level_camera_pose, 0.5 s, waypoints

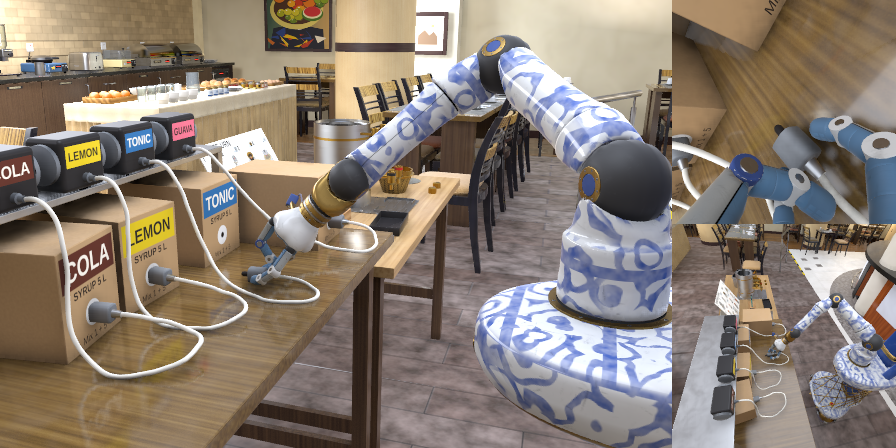R -150 421 1173, -70 70 14, 69 71 -15, 47, tips 0 28 103, 29 17 147, -30 17 147. Base. Camera 1252, 0 28 96, 100 0 0
R463605543430570514569571485047t500500500i500500500m500500500 B500500500

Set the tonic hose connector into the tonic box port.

R462606543430570514568571485038t500500499i494497502m506497502
